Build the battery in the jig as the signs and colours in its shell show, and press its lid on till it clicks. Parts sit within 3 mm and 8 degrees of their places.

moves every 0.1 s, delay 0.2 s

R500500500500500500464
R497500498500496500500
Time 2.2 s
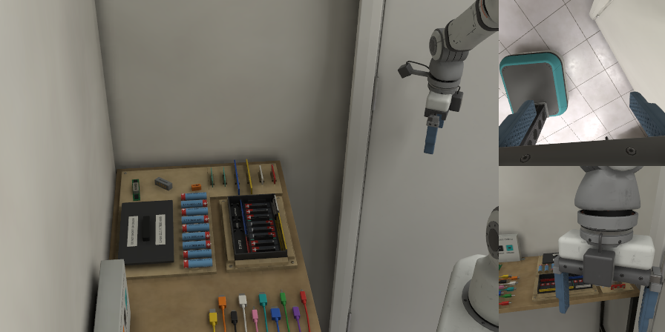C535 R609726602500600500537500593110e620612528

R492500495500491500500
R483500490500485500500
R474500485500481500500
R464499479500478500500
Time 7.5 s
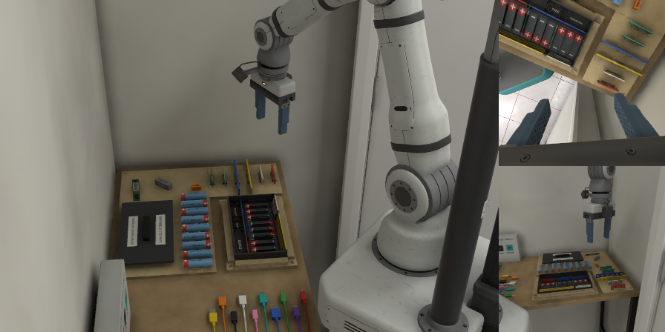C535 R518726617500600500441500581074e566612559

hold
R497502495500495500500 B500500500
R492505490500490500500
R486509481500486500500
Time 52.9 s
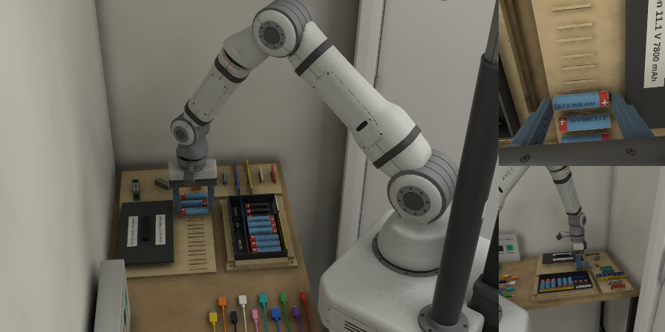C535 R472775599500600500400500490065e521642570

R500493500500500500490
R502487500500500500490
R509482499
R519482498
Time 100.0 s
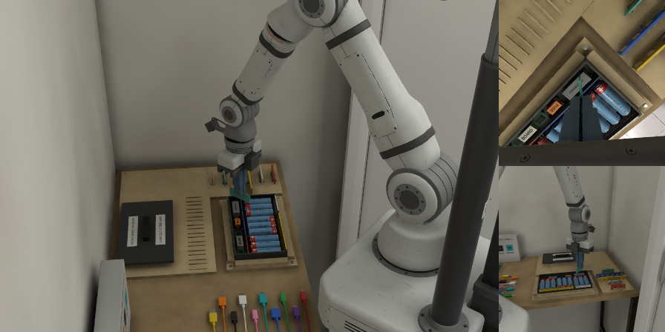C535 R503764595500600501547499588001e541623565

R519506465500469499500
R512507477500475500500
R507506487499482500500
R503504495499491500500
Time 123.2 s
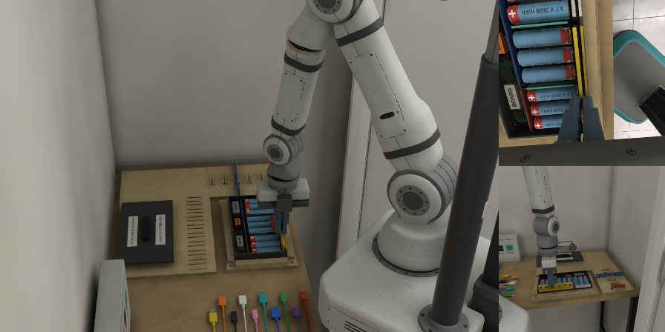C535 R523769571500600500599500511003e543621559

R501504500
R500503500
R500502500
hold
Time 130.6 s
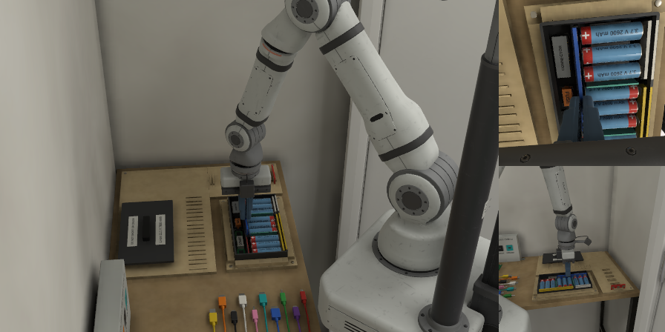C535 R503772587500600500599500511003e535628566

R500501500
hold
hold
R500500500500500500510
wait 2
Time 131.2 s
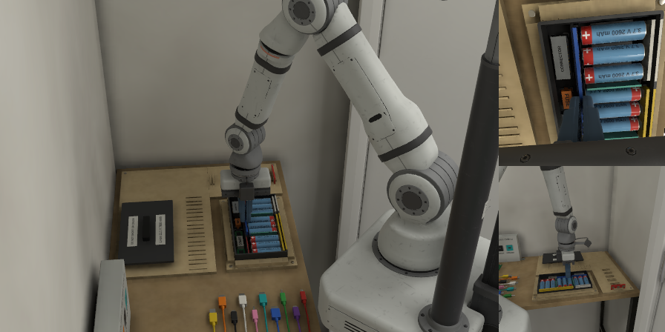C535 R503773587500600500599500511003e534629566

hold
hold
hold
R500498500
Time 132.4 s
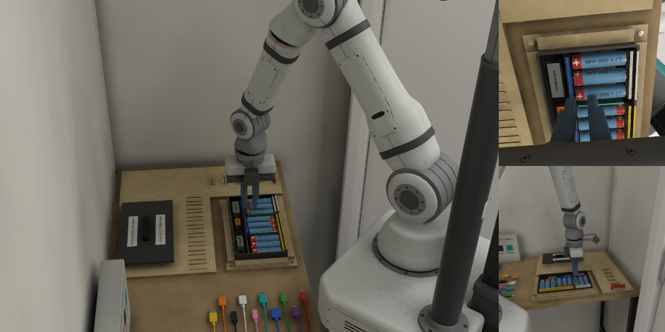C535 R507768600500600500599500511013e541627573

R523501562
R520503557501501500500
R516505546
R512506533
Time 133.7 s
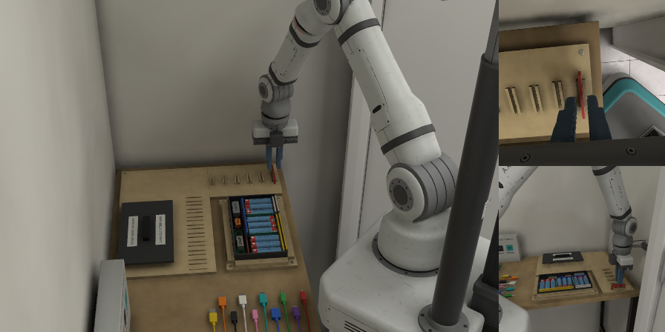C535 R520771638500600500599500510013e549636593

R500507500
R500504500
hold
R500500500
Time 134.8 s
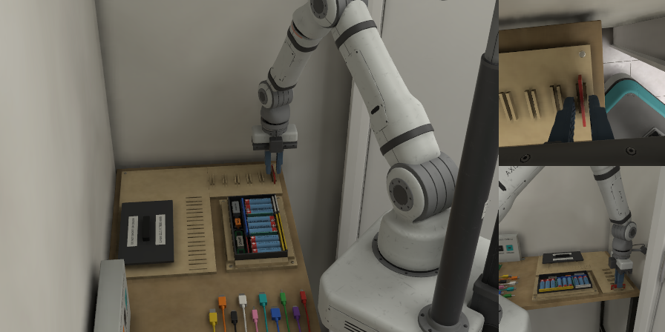C535 R520775639500600500599500511016e548639594

hold
hold
R500496500
R500489500
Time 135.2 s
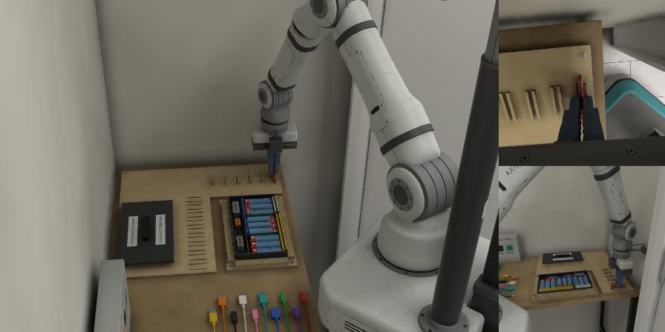C535 R520775639500600500599500511003e548639594

R499485495
R497484486
R494486473
R492488459
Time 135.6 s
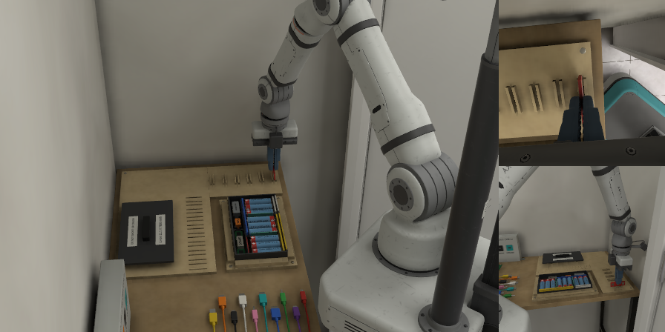C535 R519770636500600500599500511003e549635591

R490491449
R488493444
R487495442
R487497441
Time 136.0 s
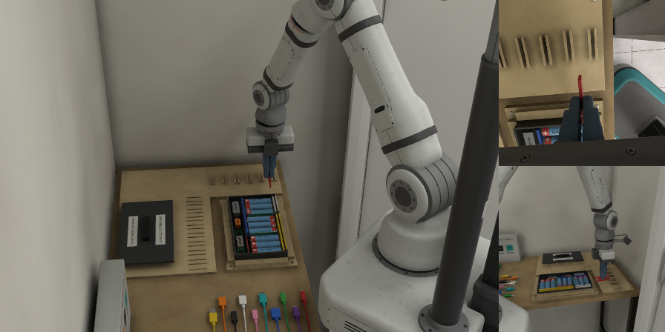C535 R515766617500600501599500511003e547627579

R488498440
R487499440
R487500441
R488502442
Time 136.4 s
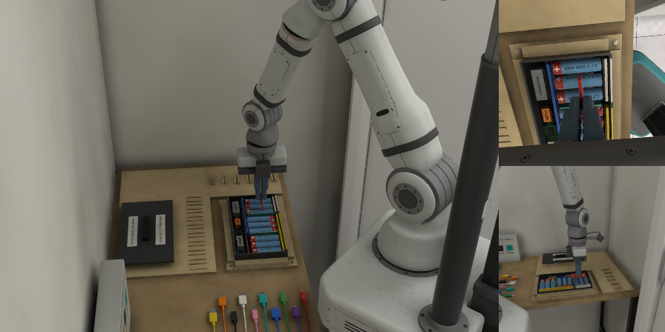C535 R510764592500600501599500511003e544622565

R489503448
R491504458
R493505470
R496506482
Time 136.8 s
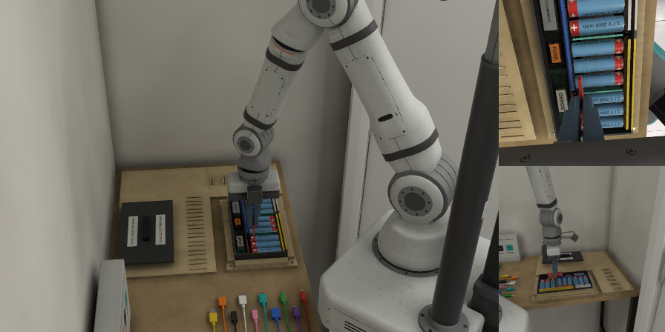C535 R506765570500600501599500511003e539621554

R497505491
hold
hold
hold
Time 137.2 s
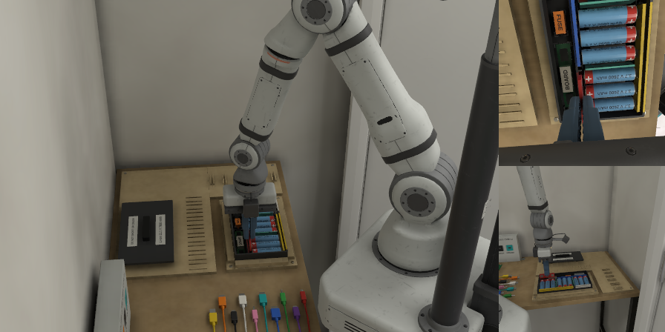C535 R505767565500600500599500511003e537622552

R501502500
R501505500
R501507501
R500507501
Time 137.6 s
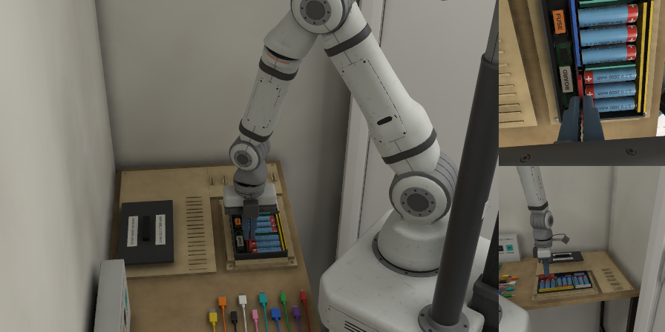C535 R505768565500600500599500511003e536622552

R499506500
R499505499
R499506500
R499506500
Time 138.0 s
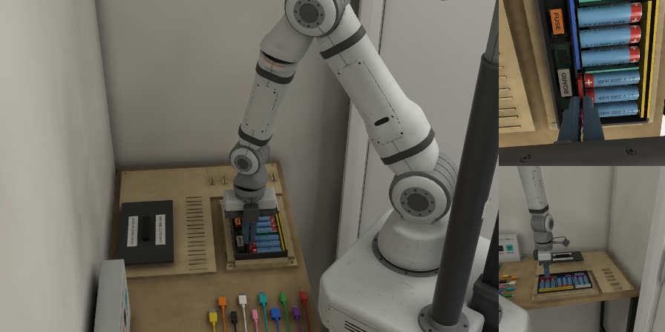C535 R505771565500600500599500511003e534624553

R500504500
hold
hold
R500501500500500500510
hold
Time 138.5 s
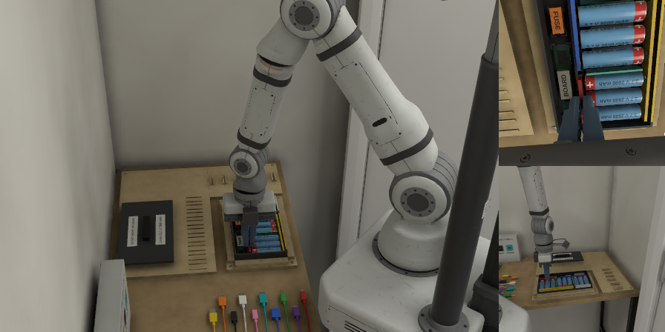C535 R505773565500600500599500511003e532625554

hold
hold
R501498500
R501494500
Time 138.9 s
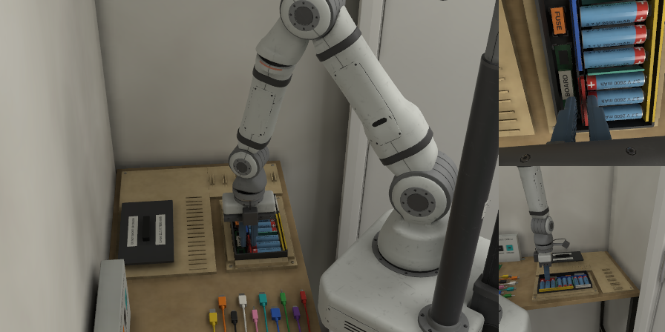C535 R505773565499600500599500511012e532625554

R496491501
R488490503
R476490506
R464492509
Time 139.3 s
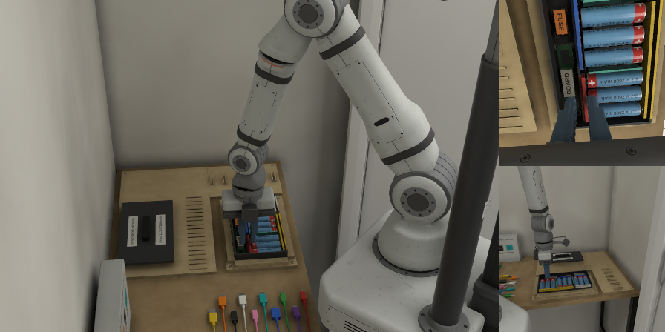C535 R503770566500600500599500511013e534624553

R453494511
R445496512
R442497514
R441498514
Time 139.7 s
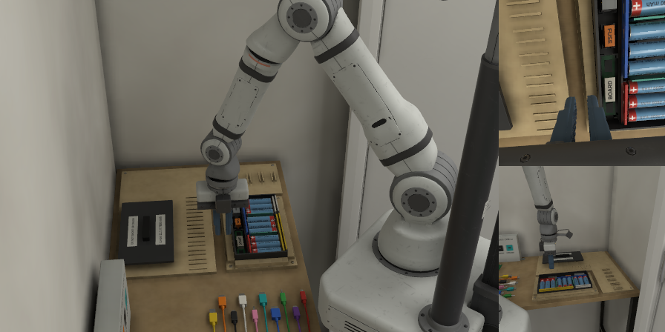C535 R484767570500600500599500511013e529628553

R442499514
R443500514
R449502512
R458503510
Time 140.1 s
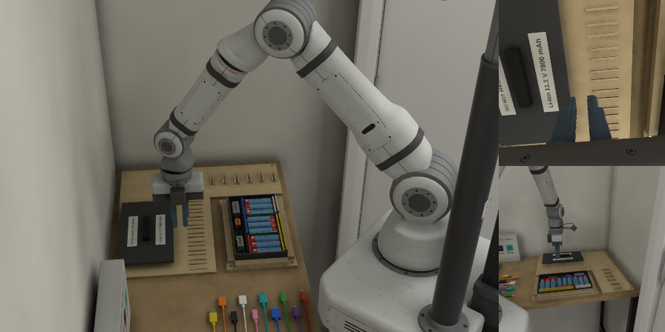C535 R460767576500600500599500511013e518638555

R470504507
R481504505
R491503503
R497502501
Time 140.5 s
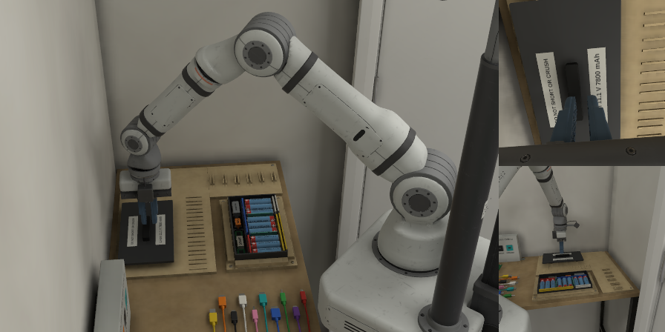C535 R446769579500600500599500511013e511646557

hold
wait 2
R500502500500500500515
R500504500
R501506500
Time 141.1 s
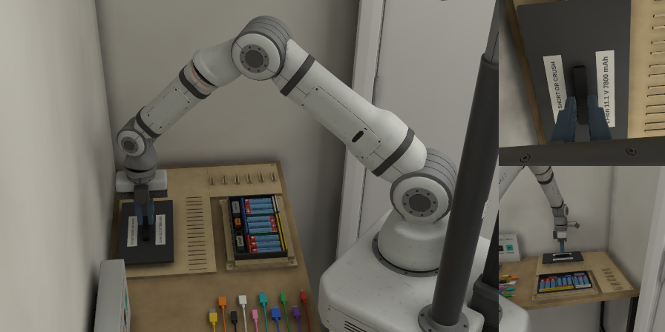C535 R445769579500600500599500511013e510647557

R501506500
R501508500
R500510500
R500508500
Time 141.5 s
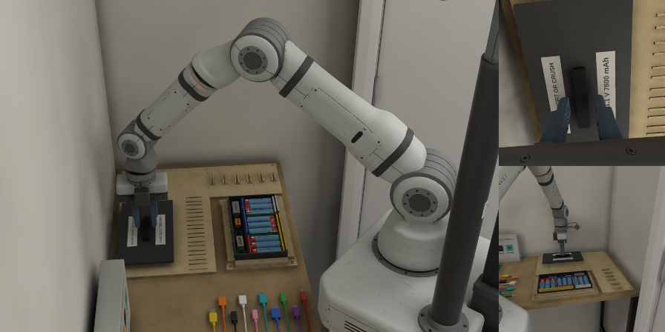C535 R445772579500600500599500511028e509649557

R500505500
hold
hold
hold
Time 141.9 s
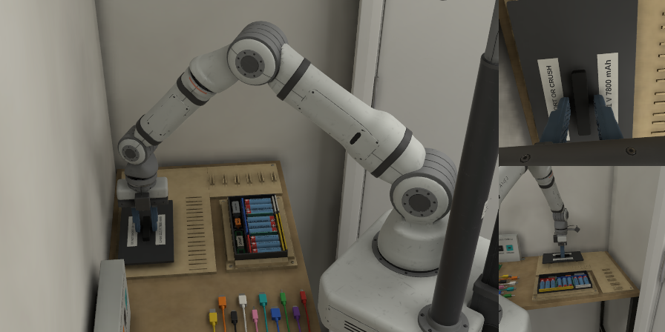C535 R445775579500600500599500511028e508650558

R500500500500500500472
hold
hold
hold
hold
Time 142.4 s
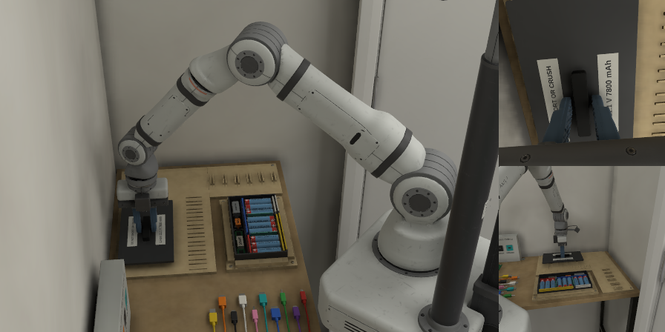C535 R445775579500600500599500511016e508651558

hold
R500496500
R500491500
R505486500
R514484501
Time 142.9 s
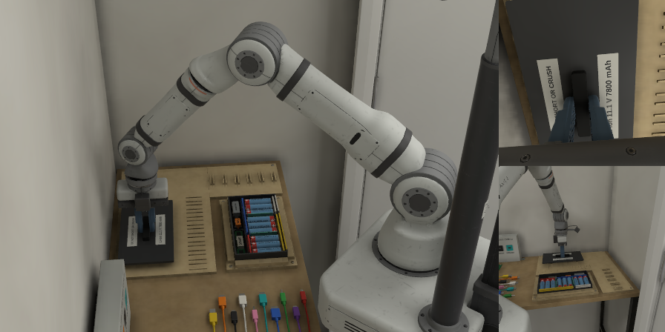C535 R445774579500600500599500511015e509650558

R527484502
R540487502
R551490502
R559492503
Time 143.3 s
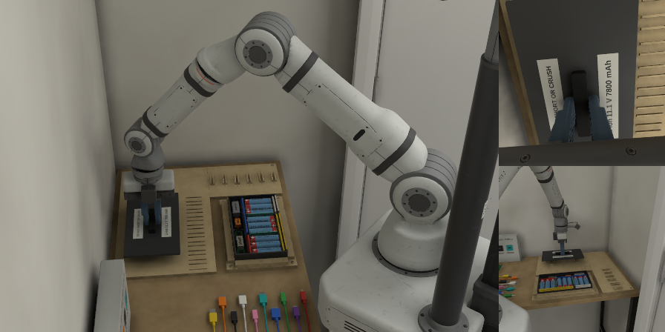C535 R453768580500600500599500511015e516641558

R563494504
R563497504
R562499504
R561500504
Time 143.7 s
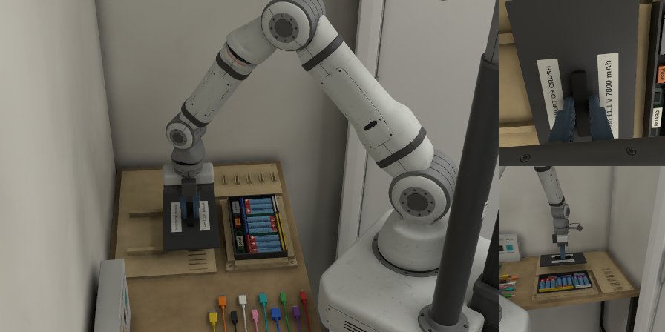C535 R478765581499600500599501511015e529629559

R555502503
R545504502
R532505502
R520506501
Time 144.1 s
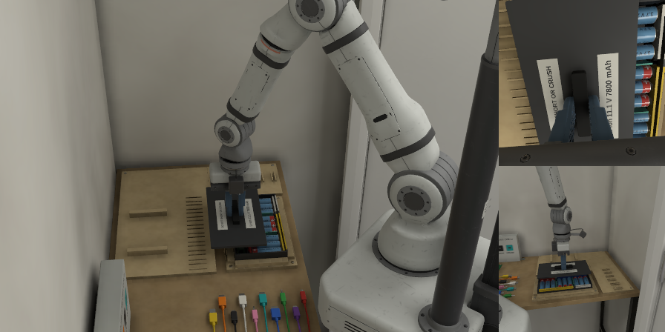C535 R502765583499600500599501511015e539623561

R510505500
hold
hold
hold
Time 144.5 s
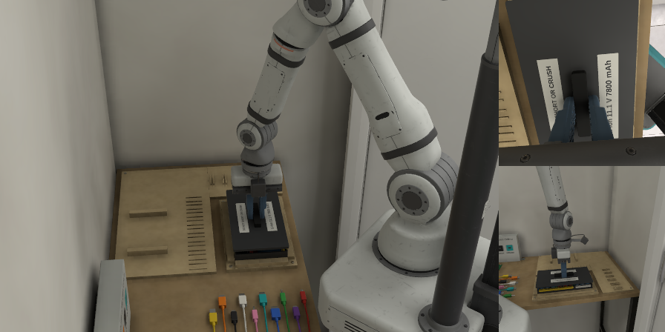C535 R509768583500600500599500511015e540623563

R500503500
R500507500
R500508501
R499507501
R499506500
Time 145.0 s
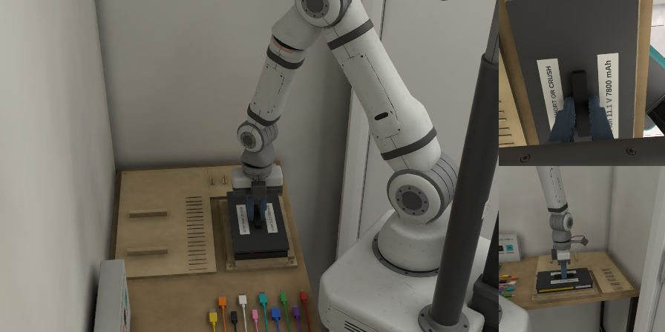C535 R509770583500600500599500511015e538625564

R500506500
R500508500
R500511500
R500514500
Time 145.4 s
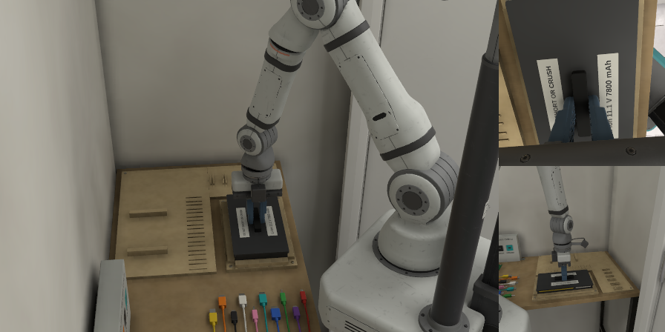C535 R509771583500600500599500511015e537625565

R500515500
hold
R500515500
hold
